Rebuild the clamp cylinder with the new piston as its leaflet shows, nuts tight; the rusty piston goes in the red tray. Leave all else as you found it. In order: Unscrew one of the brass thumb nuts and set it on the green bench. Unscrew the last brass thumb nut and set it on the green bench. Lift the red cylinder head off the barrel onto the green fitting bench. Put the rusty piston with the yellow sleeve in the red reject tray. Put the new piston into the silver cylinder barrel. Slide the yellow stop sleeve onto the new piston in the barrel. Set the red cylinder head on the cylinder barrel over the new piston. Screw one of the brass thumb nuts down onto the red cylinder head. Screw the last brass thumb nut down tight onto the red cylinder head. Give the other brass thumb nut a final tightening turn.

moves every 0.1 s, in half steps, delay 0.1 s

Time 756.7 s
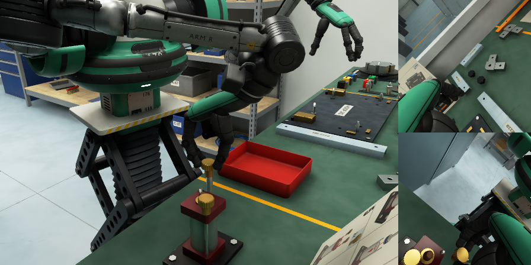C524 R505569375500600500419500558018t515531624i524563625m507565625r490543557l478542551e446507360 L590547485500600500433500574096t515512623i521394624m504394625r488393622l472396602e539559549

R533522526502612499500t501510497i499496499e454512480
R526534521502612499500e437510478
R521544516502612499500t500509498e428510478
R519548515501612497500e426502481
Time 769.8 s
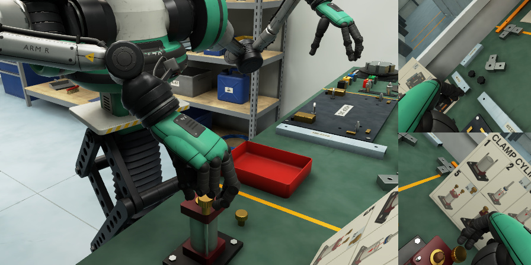C524 R502574357500600501591501458031t515524624i524569625m507570625r490541566l479540559e396509357 L589547485500600500433500574096t515512623i521394624m504394625r488393622l472396602e539559549

R503500501499612503500
R503498501498618501500
R500500500499620503500e620484498
R498500501499620503500
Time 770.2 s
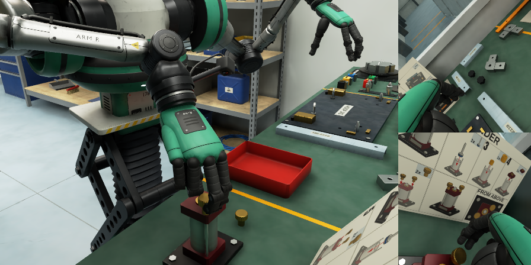C524 R502574357501600501537500407031t515524624i524569625m507570625r490541566l479540559e412507354 L590547485500600500433500574096t515512623i521394624m504394625r488393622l472396602e539559549

R498500501500620504500e611500512
R499502503502620504500e606484523
R500502504502620504500e597462534
R499502503502620504500e588454541
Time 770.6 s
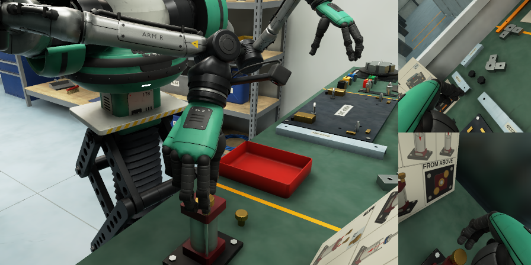C524 R502575357501600501457501410031t515524624i524569625m507570625r490541566l479540559e434505356 L590547485500600500433500574096t515512623i521394624m504394625r488393622l472396602e539559549

R499500503502614504500e567468536
R500500500501578502500
R500500500501534502500
R498500501
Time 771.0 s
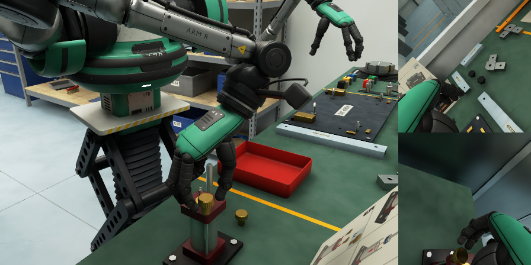C524 R503575357500600500407500462031t515524624i524569625m507570625r490541566l479540559e447499363 L590547485500600500433500574096t515512623i521394624m504394625r488393622l472396602e539560549

hold
hold
Rt500505500i500496500m500496500
hold
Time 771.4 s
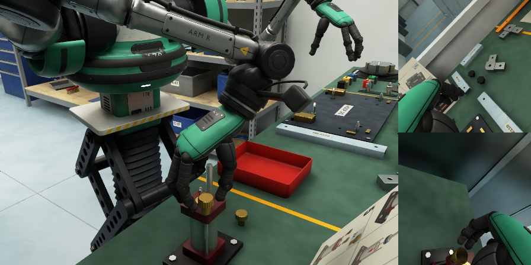C524 R502575357500600500406500465031t515524624i524569625m507570625r490541566l479540559e447500363 L590547485500600500433500574096t515512623i521394624m504394625r488393622l472396602e539560549

R500500500500498500500i500495500m500496500
Rt500504500i500495500m500496500
R500500500500496500500t500499500i500495500m500496500
R500500500500494500500i500495500m500495500
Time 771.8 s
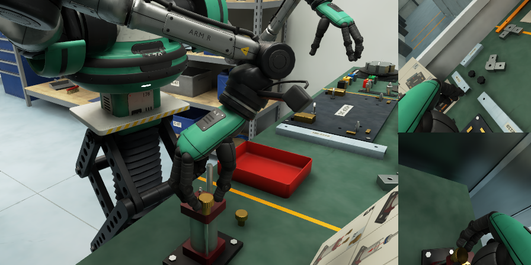C524 R502575357500600500407500464021t515528624i524564625m507565625r490541566l479540559e448500363 L590547485500600500433500574096t515512623i521394624m504394625r488393622l472396602e539560549

R500500500500486500500t500502500i499499500m499500500
R500500500500472500500t500508499i499498499m500498499r500500499l500500499
R500500500500436500500t501512497i499496498m500497498r500500497l500500497
R500498500499402498500t500512497i499494498m500495498e456470493
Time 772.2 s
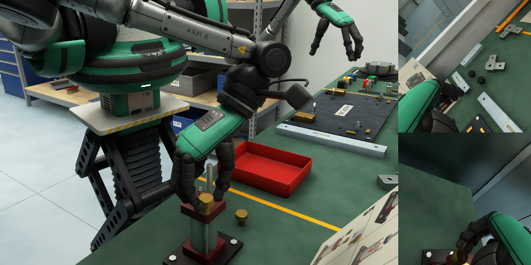C524 R502575357500600500411500455020t515528625i524563626m506563625r490541566l479540559e447499362 L590547485500600500433500574096t515512623i521394624m504394625r488393622l472396602e539560549

R498498501499384498500i499493498m500494498r500500497l501500498
R497498499499382498500r500500497l501501498e424474487
R499498498498382501500t500511497l501501498
R500498500498380501500r500500497l500500498
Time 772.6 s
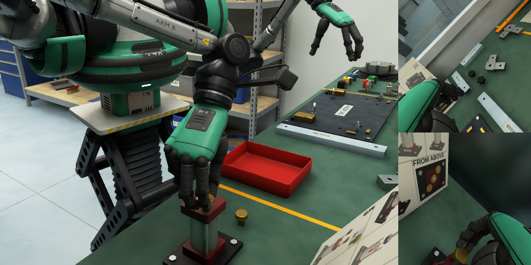C524 R502575357500600500465500407018t516529624i524562625m506562625r490540562l479540556e435494360 L590547485500600500433500574096t515512623i521394624m504394625r488393622l472396602e539559549

R500498500499380498500l500500498e380526479
R498498501501382497500r500501497l500500498e369556480
R497498499499384498500
R497498499499386498500r500501498l500501498
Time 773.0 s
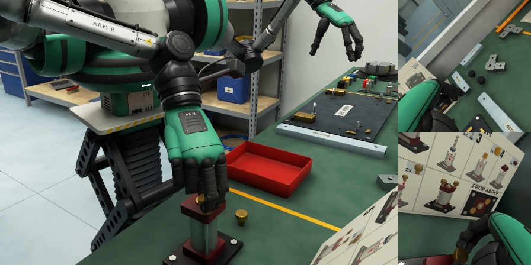C524 R503575357499600500545501411018t516529624i524562625m506562625r490541559l479540553e413498357 L590547485500600500433500574096t515512623i521394624m504394625r488393622l472396602e539559549

R497498499499396498500
R497498499502410499500t499511497r499501498
R498498496502418499500
R498498496502420499500
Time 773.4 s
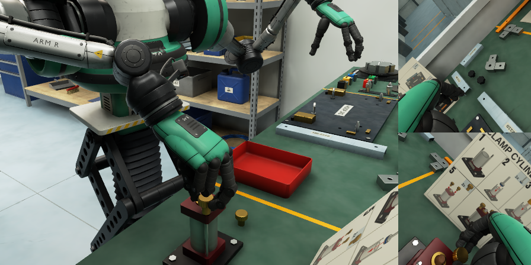C524 R502575357499600499593501464018t516530624i524562625m506563625r490542557l478541551e397505357 L590547485500600500433500574096t515512623i521394624m504394625r488393622l472396602e539560549

R498498496502420499500e496542493
R498498496502420499500e508556489 Le500502500
R497498495502410499500e527560487
R498498496502400499500
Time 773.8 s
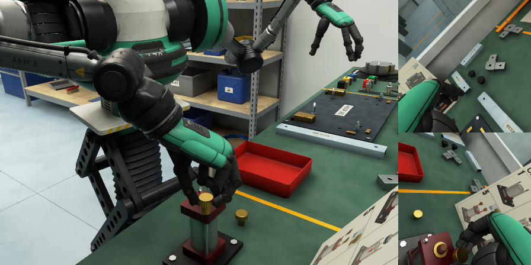C524 R502575357499600499598501519018t515530624i524562625m507563625r490542556l478542551e397512357 L590547485500600500433500574096t515512623i521394624m504394625r488393622l472396602e539560549

R498498496503390501500
R498498496503384501500
R499498498503380501500e607508491
R499498498503380501500
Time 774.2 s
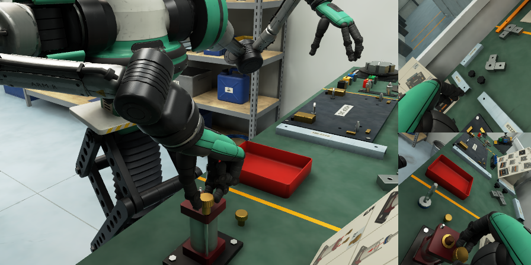C524 R502575357500600499559501581018t516530624i524563626m507563625r490542556l478542551e410519353 L590547485500600500433500574096t515512623i521394624m504394625r488393622l472396602e539559549

R499498498501380502500e614496508
R500498500501380502500e609488517
R498498501499380503500
R498498501499380503500
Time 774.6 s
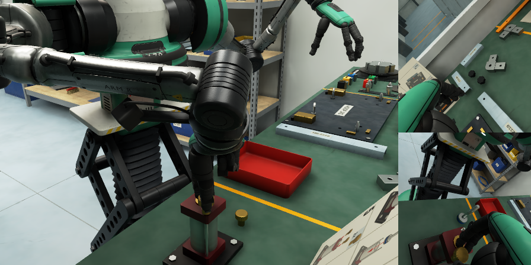C524 R503575357501600500480501598018t515530624i524563625m506563625r490542556l478542551e431518354 L590547485500600500433500574096t515512623i521394624m504394625r488393622l472396602e539560549

R500498500499380503500e569474526
R500498500499384503500e555460524
R498498501499418503500e533464517
R498498501499462503500
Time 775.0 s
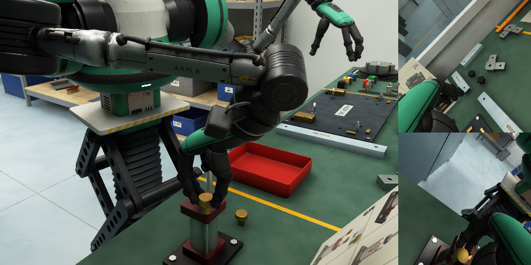C524 R503575357501600500414501551018t514529624i524562625m506563625r490542556l478542551e445514359 L590547485500600500433500574096t515512623i521394624m504394625r488393622l472396602e539560549

R500498500500492500500
hold
hold
R498498501500504500500t500507498i500497499m500497498
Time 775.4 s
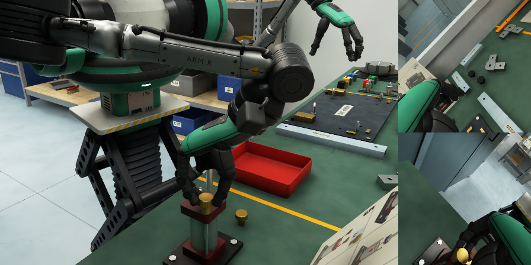C524 R502575357500600500407500536018t515529624i524561625m506562625r490542556l478542551e447512360 L590547485500600500433500574096t515512623i521394624m504394625r488393622l472396602e539559549

R500498500500510500500t500501500i500499500m500499500
R500496500500522500500t500499500i500501500m500501500
R500494500500538500500t500499500i500502500m500501500
R497496499500568500500t500498500i500502500m500502500e475504490
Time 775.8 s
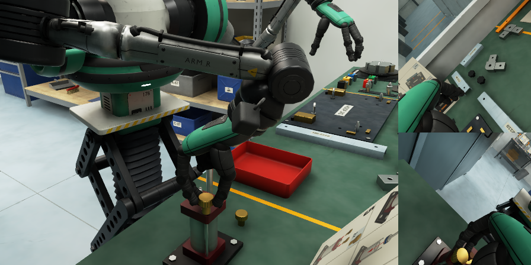C524 R502575357500600500410500543020t514528625i524562626m507564626r490542556l478542551e447512359 L590547485500600500433500574096t515512623i521394624m504394625r488393622l472396602e539559549

R497498499500598500500t500498500i500503500m500502500
R499500498500616500500t501496500i500506500m500505500r500499502l500499501e437508478
R499500498502620499500t501497500r500499504l500499503
R499500498502620499500l501497504e409498479
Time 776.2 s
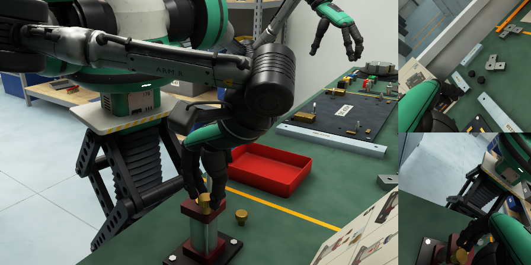C524 R502574357500600499450501587026t514525624i524566625m507567625r490542556l478541551e439514356 L590547485500600500433500574096t515512623i521394624m504394625r488393622l472396602e539560549

R498498501502620499500r500499506l501499505
R498498501502620499500e388492491
R498498501501620497500r500500504l500499502
R498498501501618497500r500500502l500500502e390486508 Le500498500
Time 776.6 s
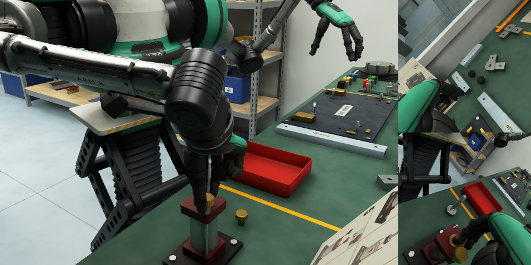C524 R502574357499600499530501595031t515523624i524570625m507569625r490540563l479539557e420513353 L590547485500600500433500574096t515512623i521394624m504394625r488393622l472396602e539560549

R498498501501616497500t500501500r500500502
R501498502501608497500l501500502
R501498502501596497500e444476517
R502500504499588498500
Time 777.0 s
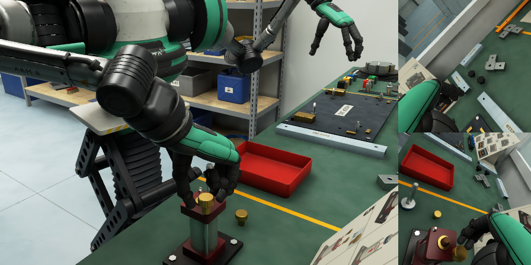C524 R502574357499600500589501545031t515524624i524570625m507569625r490540566l479539559e401511356 L589547485500600500433500574096t515512623i521394624m504394625r488393622l472396602e539560549

R502500504499582498500e476484510
R500500504500580500500e486508503
R498500501500582500500e496522497
R499498498500592500500e516522492
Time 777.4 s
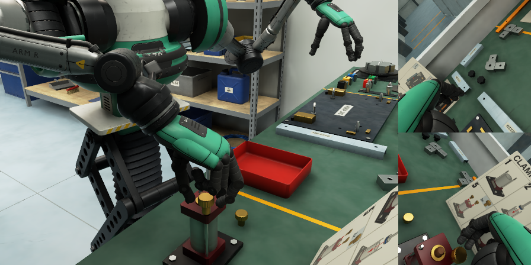C524 R502574357499600500599501488030t515524624i524570625m507569625r490540566l479539560e396508358 L590547485500600500433500574096t515512623i521394624m504394625r488393622l472396602e539560549

R502500499500600500500
R503498501498610501500
R503500501498616501500e596476486
R501500502498620501500
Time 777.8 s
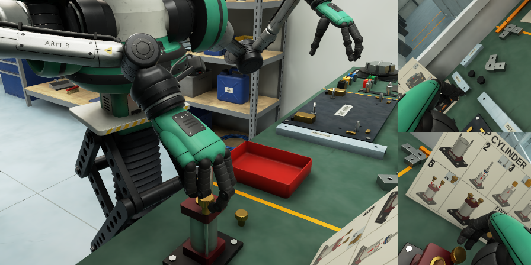C524 R502574357500600501570501428030t515524624i524570625m507569625r490540566l479539560e402510355 L589547485500600500433500574096t515512623i521394624m504394625r488393622l472396602e539560549

R500500500499620503500
R501500502499620503500e619494505
R501500502502618504500e612496513
R499502503502618504500e605474526
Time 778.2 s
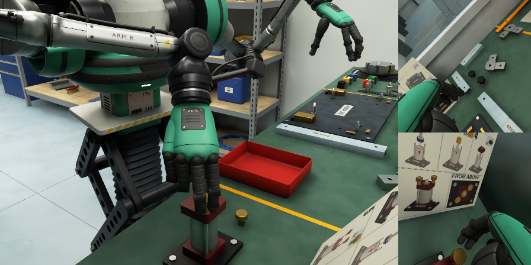C524 R502574357501600500494500400030t515524624i524570625m507569625r490540566l479539560e424507354 L590547485500600500433500574096t515512623i521394624m504394625r488393622l472396602e539560549

R500502504502620504500e598458536
R499502503500620504500e588454541
R501498502501612502500e569470535
R499502503501574502500e540486522
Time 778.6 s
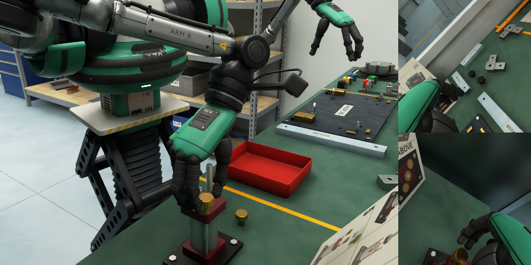C524 R502575357501600500423500436030t515524624i524570625m507569625r490540566l479539560e443501360 L590547485500600500433500574096t515512623i521394624m504394625r488393622l472396602e539559549

hold
hold
hold
R500498500
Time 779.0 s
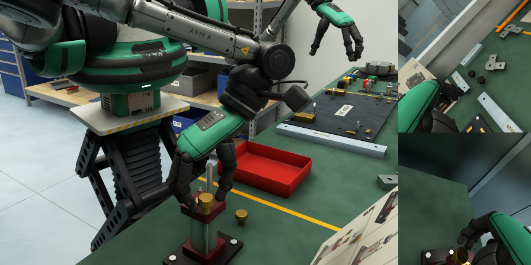C524 R502575357500600499406500465030t515524624i524570625m507569625r490540566l479539560e448499363 L590547485500600500433500574096t515512623i521394624m504394625r488393622l472396602e539560549

Rt500505500i499495500m500495500
hold
Rt500505500i500494500m500494500
Rt499500500i500495500m500494500
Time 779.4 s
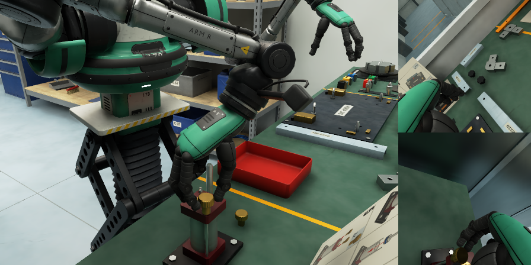C524 R502575357500600500407500464022t515528625i523565626m507565626r490540566l479539560e448499363 L590547485500600500433500574096t515512623i521394624m504394625r488393622l472396602e539560549

R498500501500498500500t500499500i500494500m500494500
R500500500500496500500t500503499i500499499m500499499
R500500500500490500500t501509498i500498499m500498498r500500499l500501499
R501500502500480500500t501513497i499497499m499497498r500500497l500500497
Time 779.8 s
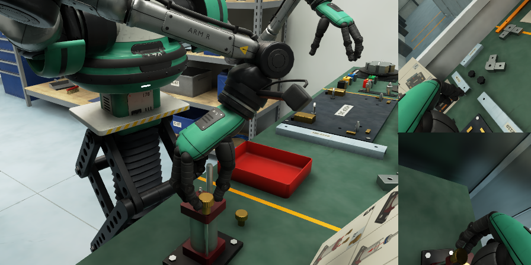C524 R502575357500600500407500463020t515527625i524562625m507562626r490540566l479539560e448499363 L589547485500600500433500574096t515512623i521394624m504394625r488393622l472396602e539560549

R500500500500454500500t501513497i499495499m499495498l501500497
R499500498500418500500t500512497i499494498m500494498r500500497l501500497e466474495
R497498499499392498500r500500497l501501497
R498498501499382498500
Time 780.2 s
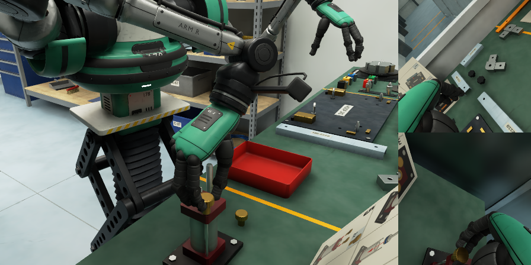C524 R502575357500600500430500429018t516529624i524562625m506562625r490540562l479539556e444496362 L590547485500600500433500574096t515512623i521394624m504394625r488393622l472396602e539560549

R500498500500382500500r500500497l500500498e417476486
R499498498500380500500t499512497l500500498
R500498500499380498500r500501497e386518478
R498498501499380498500e371552475
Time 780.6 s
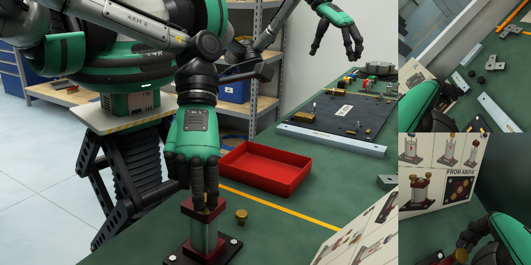C524 R502575357500600501506501400018t516529624i524562625m507562625r490540559l479540553e429492360 L590547485500600500433500574096t515512623i521394624m504394625r488393622l472396602e539560549

R497498499499382498500r500501498l500501499
R498498496499384498500
R499498498499392498500
R499498498501404497500t499511497r500501499l500501499
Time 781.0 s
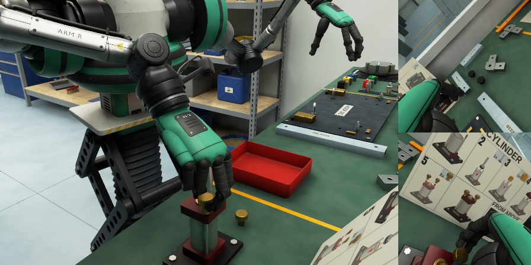C524 R502575357499600500577501436018t516530624i524562625m507563626r490541557l478541552e405501357 L590547485500600500433500574096t515512623i521394624m504394625r488393622l472396602e539560549

R499498498502414499500
R498498496502418499500
R498498496502420499500r499501499e491534496
R498498496501422497500
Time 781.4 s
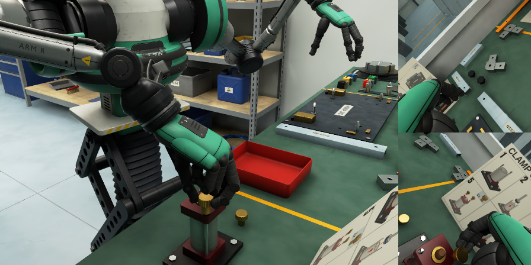C524 R502575357499600499600501492018t516530624i524562625m507563626r490542556l478542551e397505358 L590547485500600500433500574096t515512623i521394624m504394625r488393622l472396602e539560549

R498498496502418499500
R498498496502410499500
R498498496503402501500
R499498498503392501500e581518484
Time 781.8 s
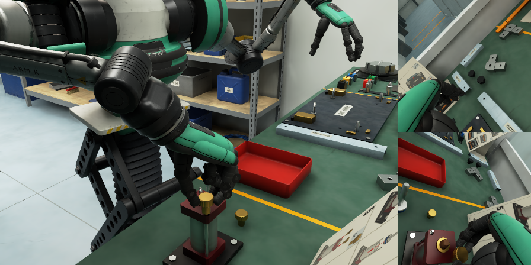C524 R502575357500600499587501549018t516531624i524563625m507563626r490542556l478542551e400512356 L590547485500600500433500574096t515512623i521394624m504394625r488393622l472396602e539560549

R499498498503384501500
R499498498503380501500e609508495
R499500498503380501500
R500498500501380502500e611502512
